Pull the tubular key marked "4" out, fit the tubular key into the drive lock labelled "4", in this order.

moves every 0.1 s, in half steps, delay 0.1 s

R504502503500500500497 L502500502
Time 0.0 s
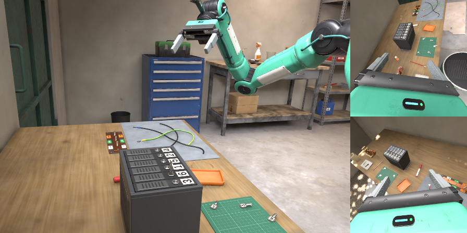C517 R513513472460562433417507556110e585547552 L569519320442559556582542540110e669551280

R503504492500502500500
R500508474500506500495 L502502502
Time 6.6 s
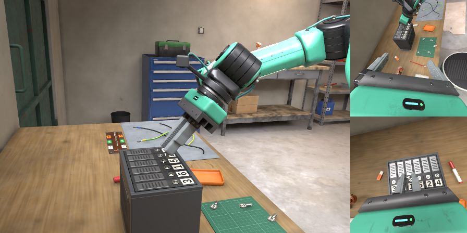C517 R498557381438577482473500596017e537536482 L569519320442559556582542540110e669550280

R479502578
R483508568
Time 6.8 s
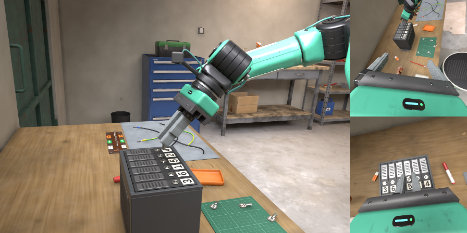C517 R496556390438577482473500596017e537535491 L569519320442559556582542540110e669550280

R488516549
R492518533
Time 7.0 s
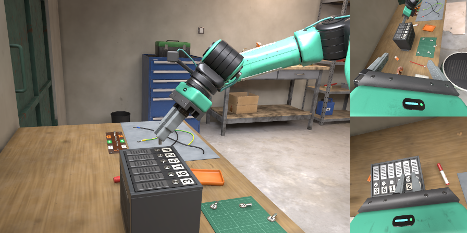C517 R494557397438577482473500596017e539535498 L569519320442559556582542540110e669550280

R497518516
R501516506
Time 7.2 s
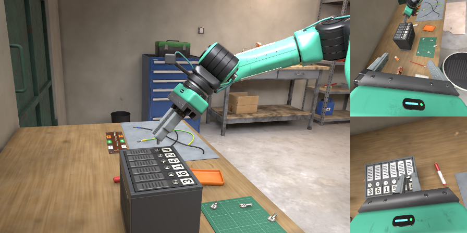C517 R493559400438577482473500596017e540535501 L569519320442559556582542540110e669550280

R502512502
R502506502
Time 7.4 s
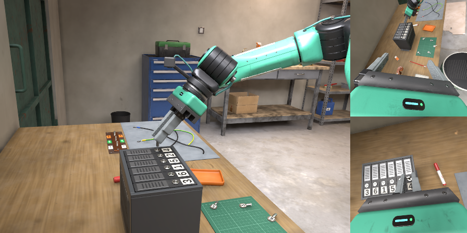C517 R493560401439577483473500596017e540535502 L569519320442559556582542540110e669550280

hold
hold
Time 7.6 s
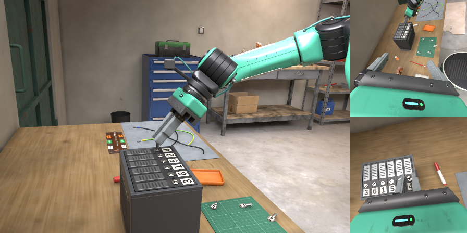C517 R493561401438577483473500596017e540536502 L569519320442559556582542540110e669550280

R502506502
R502508502
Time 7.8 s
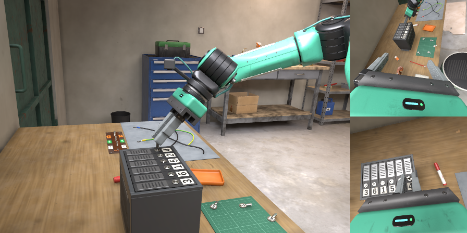C517 R493561401438577483473500596017e540536502 L569519320442559556582542540110e669550280

R502510502
R501510504
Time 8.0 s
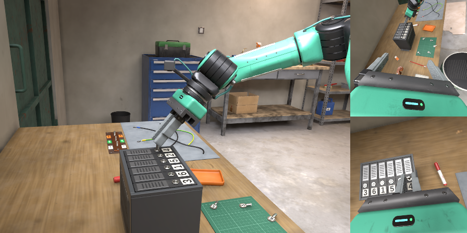C517 R493562401438577483473500596017e540536502 L569519320442559556582542540110e669550280

R501512504
R502514502
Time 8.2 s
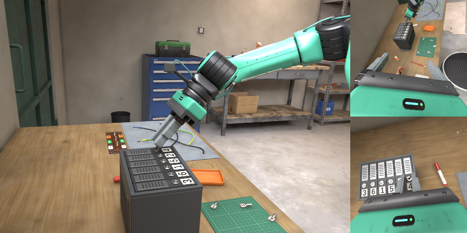C517 R493563401438577482473500596017e541536502 L569519320442559556582542540110e669550280

R502516502500500498500
R502516502
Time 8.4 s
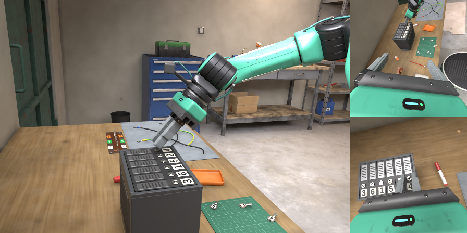C517 R493564401438577482473500596017e541537502 L569519320442559556582542540110e669550280

R502512502
hold
hold
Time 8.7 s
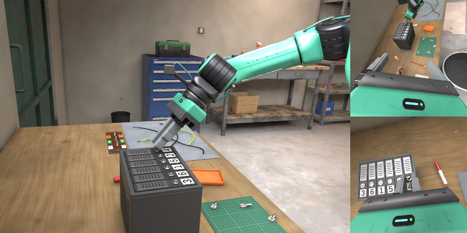C517 R493564401438577482473500596017e541537502 L569519320442559556582542540110e669550280

R502508502
R502504502
hold
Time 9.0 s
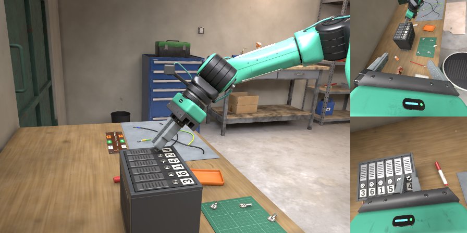C517 R493564401438577482473500596017e541537502 L569519320442559556582542540110e669550280

R502502502
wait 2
R502502502500500500523
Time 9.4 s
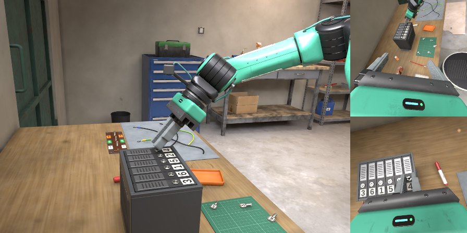C517 R493564401439577483473500596017e541537502 L569519320442559556582542540110e669550280

hold
hold
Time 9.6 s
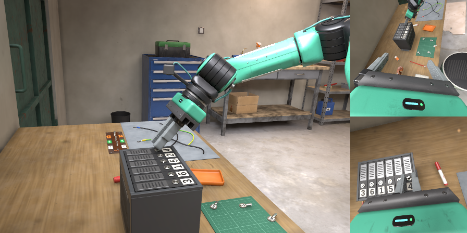C517 R493564401439577483473500596022e541537502 L569519320442559556582542540110e669550280

hold
R503494505498500500519
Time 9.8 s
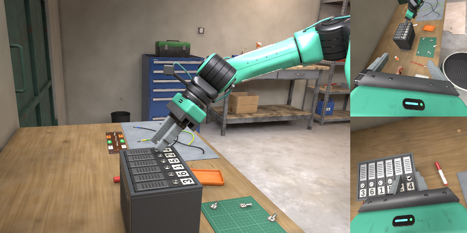C517 R493564401439577483473500596040e541537502 L569519320442559556582542540110e669550280

R507484505
R515466507500500500523
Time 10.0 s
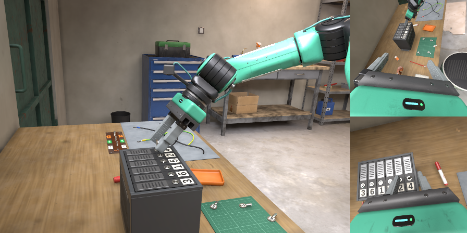C517 R493564401439577482473500596059e541537502 L569519320442559556582542540110e669550280

R521444508
R527426511500500500530e486472489
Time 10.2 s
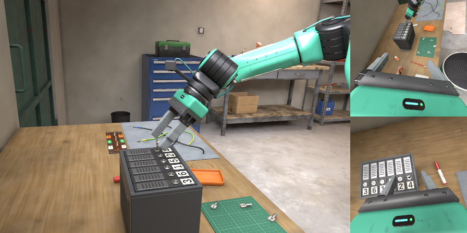C517 R494560401439577482473500596080e540536502 L569519320442559556582542540110e669550280

R531414511e482462485
R529418511
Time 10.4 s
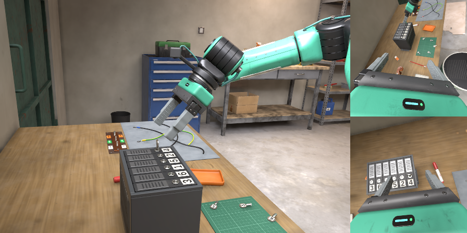C517 R497553402439577482473500596103e539533503 L569519320442559556582542540110e669550280

R523436510
R515462507
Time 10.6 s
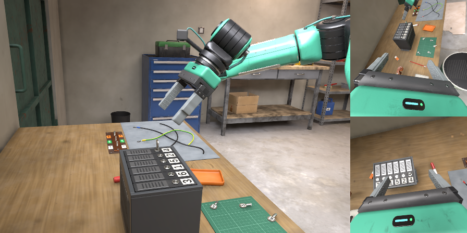C517 R500543403439577482473500596110e538528502 L569519320442559556582542540110e669550279

R508484503
hold
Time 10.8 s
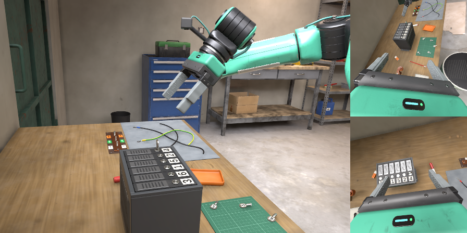C517 R502539403439577482473500596110e537527502 L569519320442559556582542540110e669550279

hold
R501502504
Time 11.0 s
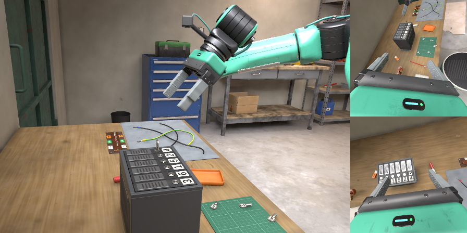C517 R502538403439577482473500596110e537526501 L569519320442559556582542540110e669550279

hold
hold
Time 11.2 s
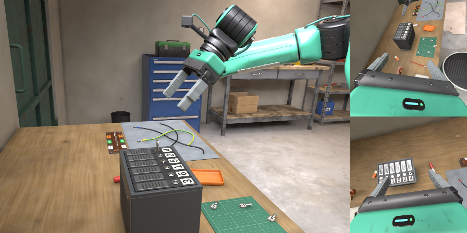C517 R502538403439577482473500596110e537526502 L569519320442559556582542540110e669550279

hold
hold
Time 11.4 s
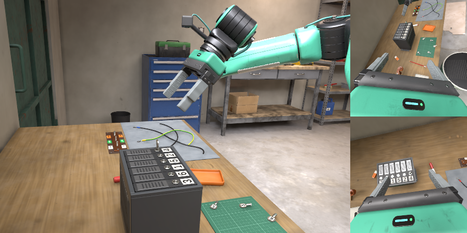C517 R502538403439577482473500596110e537526502 L569519320442559556582542540110e669550279

hold
hold
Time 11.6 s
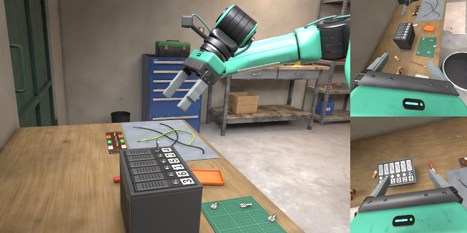C517 R502538403439577482473500596110e537526502 L569519320442559556582542540110e669550279

done
